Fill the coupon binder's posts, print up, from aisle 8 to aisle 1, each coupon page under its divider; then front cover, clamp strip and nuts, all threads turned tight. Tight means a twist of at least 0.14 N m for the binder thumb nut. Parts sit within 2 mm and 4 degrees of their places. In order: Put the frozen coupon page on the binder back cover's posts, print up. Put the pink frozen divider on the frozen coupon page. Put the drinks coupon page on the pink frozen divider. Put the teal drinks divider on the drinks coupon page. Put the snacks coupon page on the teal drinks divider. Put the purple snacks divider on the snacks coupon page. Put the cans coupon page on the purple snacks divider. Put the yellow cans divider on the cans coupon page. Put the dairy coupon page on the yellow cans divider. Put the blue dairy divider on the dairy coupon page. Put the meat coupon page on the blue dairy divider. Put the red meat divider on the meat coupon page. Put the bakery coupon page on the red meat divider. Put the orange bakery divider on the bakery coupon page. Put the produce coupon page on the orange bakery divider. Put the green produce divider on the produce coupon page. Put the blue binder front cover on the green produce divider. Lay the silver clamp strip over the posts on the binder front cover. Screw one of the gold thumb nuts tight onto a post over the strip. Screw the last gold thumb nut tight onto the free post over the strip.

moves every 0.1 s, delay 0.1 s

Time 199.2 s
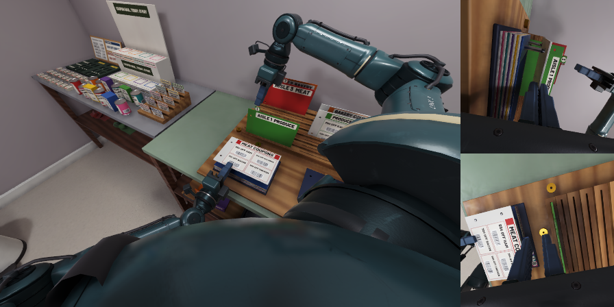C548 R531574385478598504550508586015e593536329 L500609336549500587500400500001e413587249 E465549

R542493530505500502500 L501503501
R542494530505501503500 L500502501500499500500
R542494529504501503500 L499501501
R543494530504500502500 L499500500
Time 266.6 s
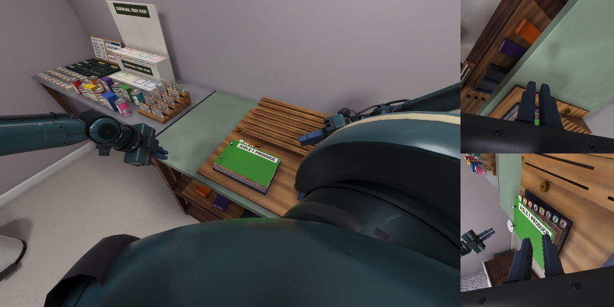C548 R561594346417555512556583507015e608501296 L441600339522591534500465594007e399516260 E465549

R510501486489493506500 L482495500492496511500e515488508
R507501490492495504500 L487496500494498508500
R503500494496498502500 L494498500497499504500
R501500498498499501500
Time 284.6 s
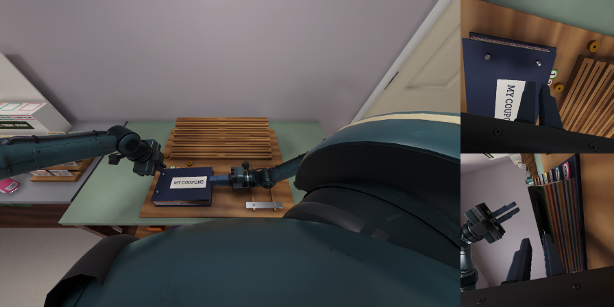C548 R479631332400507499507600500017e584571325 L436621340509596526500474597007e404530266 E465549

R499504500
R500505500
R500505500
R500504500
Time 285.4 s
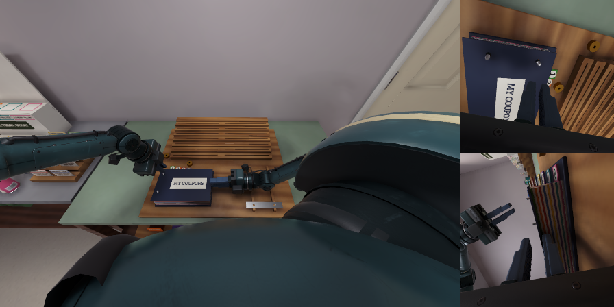C548 R479634332400507499507600500017e583573325 L436621340509596526500474597007e404530266 E465549

hold
R505499500500501500517 L496496493
R510497500 L491491485
R516492499501500500500 L484486475
R519488497502498499500 L480484466
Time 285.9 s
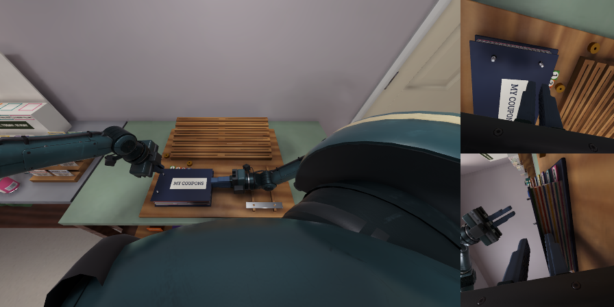C548 R482633332400507500507600500032e585570324 L433619335509596526500474596007e398526262 E465549

R515489493505496496500 L476487459e468487464
R507493489509494494500 L475492456e468494461
R501499486512493492500 L475498455e468503457
R499503484514492491500 L474500454e472504456
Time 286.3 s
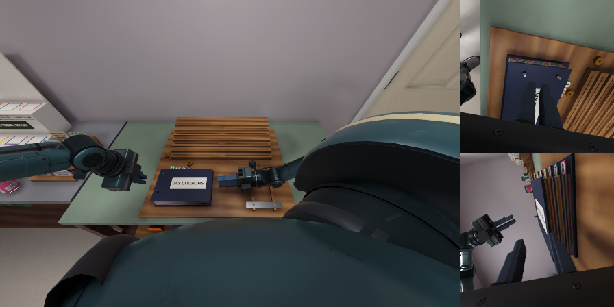C548 R487629328401513494513599510034e590564324 L423614318509596527500473596007e385522245 E465549

R498506483515491490500 L475503453e473509451
R497506484515491491500 L475502454e477508449
R498506484514492491500 L475502455e481510447
R499507484514492490500 L476502458e486511449
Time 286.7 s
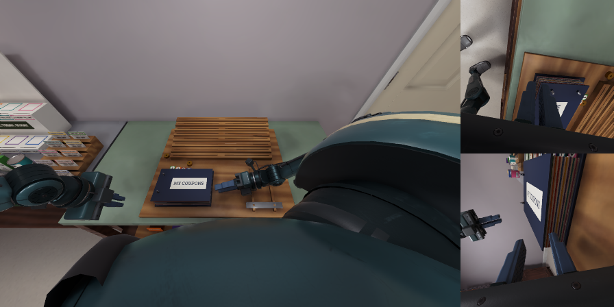C548 R486632322405529487523591533034e591561325 L413614299509596527500473596007e375526223 E465549

R498506484514491490500 L482502467e491507459
R498506485514491490500 L488502477e496503474
R499506485514491490500 L494501489e499502488
R499506485514492491500
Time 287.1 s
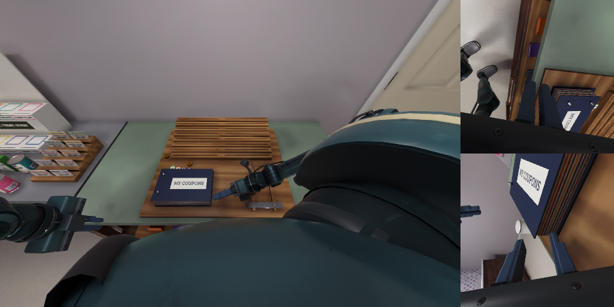C548 R486635315412545484530578555034e590560326 L406615286509596526500474596007e372528211 E465549

R499506485514492491500
R499506485514491490500 L500500500
R498506485514491490500
R499506486514492490500
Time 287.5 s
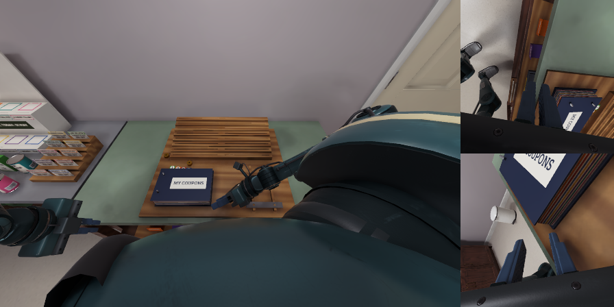C548 R485637309422560484532560573034e587559329 L405615286509596526500474596007e372528210 E465549

R502505487514492490500
R505504489513491490500
R513502495510491488500
R523499501508490486500
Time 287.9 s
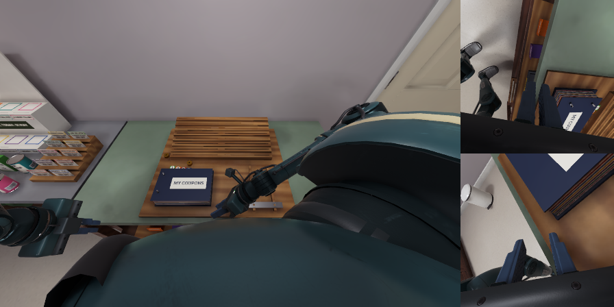C548 R486639304433574489529540587034e583557332 L405615286509596526500474596007e372528211 E465549

R531497506507490485500
R535497507506490485500
R536497508506491485500
R535496509506491484500e514485494
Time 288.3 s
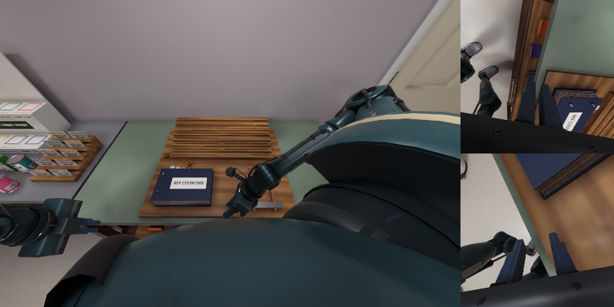C548 R500637307452587489523524594034e586547333 L405615286509596526500474596007e372528211 E465549

R536495509506490484500e516490490
R536495509505490484500
R536496510506490484500
R535496510506491485500
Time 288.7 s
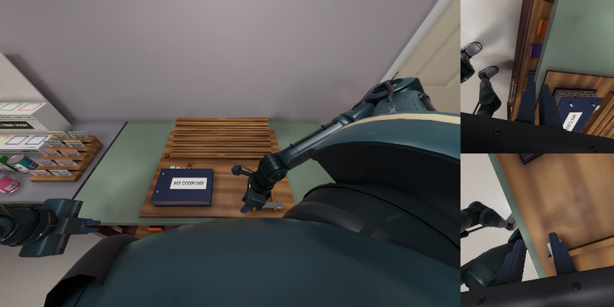C548 R517635311478597493512510599034e592543329 L405615286509596526500474596007e372528211 E465549

R534496509506491485500
R532496509506491486500
R523498507504494489500
R515501505502497493500
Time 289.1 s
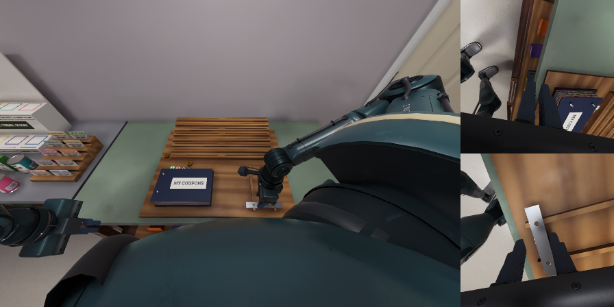C548 R529634315496600499502502600034e596541326 L405615286509596526500474596007e372528211 E465549

R506501503501498497500
R502501501
R500500500
hold
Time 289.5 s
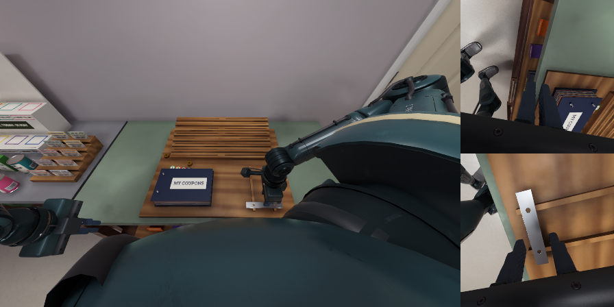C548 R531634316500600500499500600034e596541326 L405615286509596526500474596007e372528211 E465549

hold
R500503499
R500506498
R500512497
R500517497
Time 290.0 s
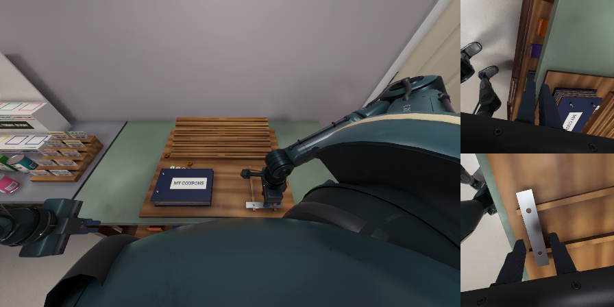C548 R531637315500600500500500600034e595542327 L405615286509596526500474596007e372528211 E465549

R500519498
R501517499
R500512500
R500506500
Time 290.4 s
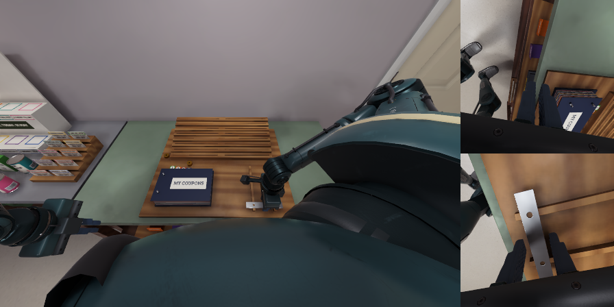C548 R531644314500600500499500600034e591545330 L405615286509596526500474596007e372528211 E465549

R500502500
hold
hold
R500500500500500500466
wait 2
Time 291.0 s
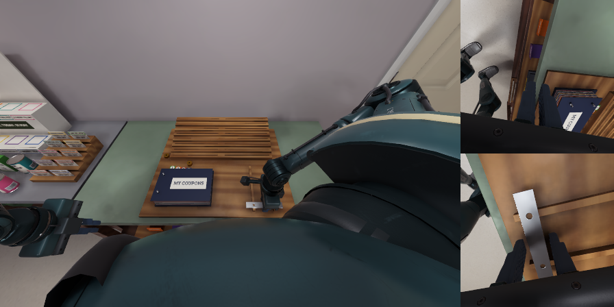C548 R531644314500600500499500600029e591545330 L405615286509596526500474596007e372528211 E465549

hold
hold
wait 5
R497496501500501500500
R492490501500503500500
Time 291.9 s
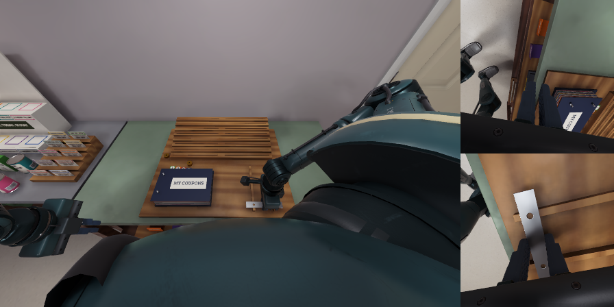C548 R531644314500600500500500600023e591545330 L405615286509596526500474596007e372528211 E465549

R481485503500508500500
R467483507501514500500
R456483509500519500500
R450485510500522500500
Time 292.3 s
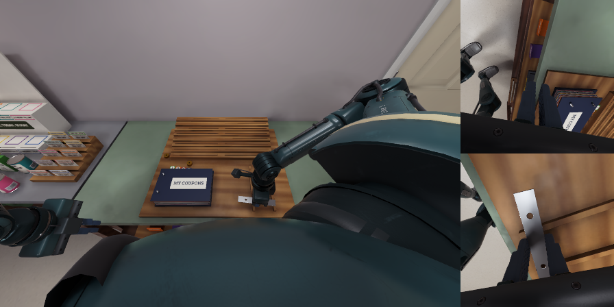C548 R518637317500600500519500598023e583546336 L405615286509596526500474597007e372528211 E465549

R448486511500524500500
R447487510500524500500
R447489510500524500500
R446492511500523500500
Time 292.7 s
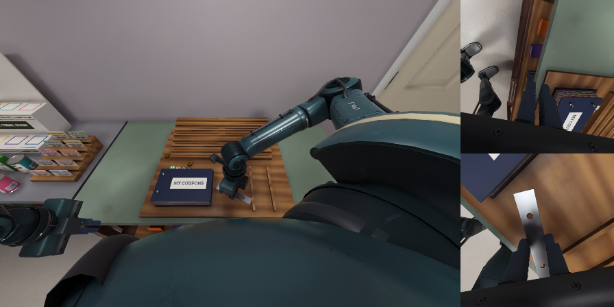C548 R496632321500600500552500586023e563550343 L405615286509596526500474597007e372528211 E465549

R445495511501524500500
R445496511501524500500
R446496511500524501500e452505501
R446496511500524501500
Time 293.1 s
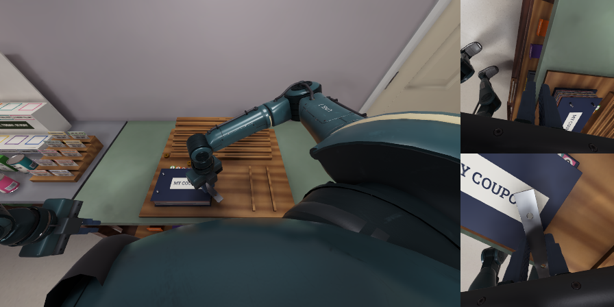C548 R473630325501600500578500563023e543553345 L405615286509596526500474597007e372528211 E465549

R445496511501524501500
R445497510501524500500
R445497511500524500500
R445496511500524501500
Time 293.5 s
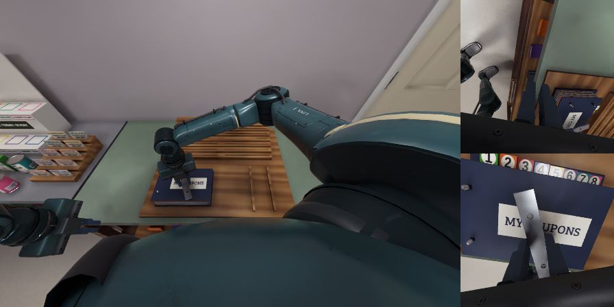C548 R447628330501600499596500527023e522555342 L405615286509596526500474597007e372528211 E465549

R449497510501523501500
R456500509501520501500
R469503507501514501500
R484505504501507501500e483500491
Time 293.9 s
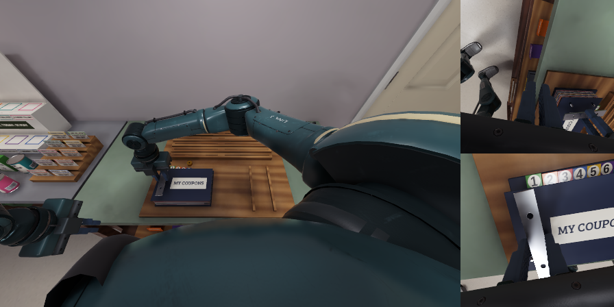C548 R431628333500600499600500503023e505557334 L405615286509596526500474597007e373528211 E465549

R494505503
hold
R501501500500500500500
R501500500
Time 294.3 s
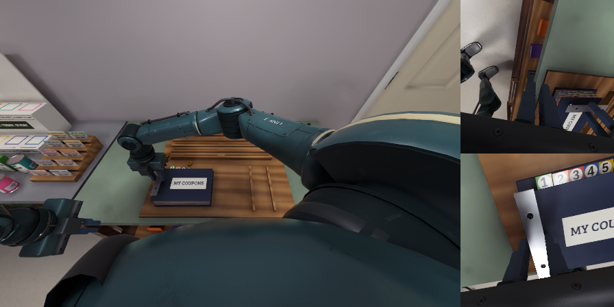C548 R430630334500600500600500501023e504557333 L405615286509596526500474596007e372528211 E465549

hold
R500500500
R500502498
R501503497
R501503497
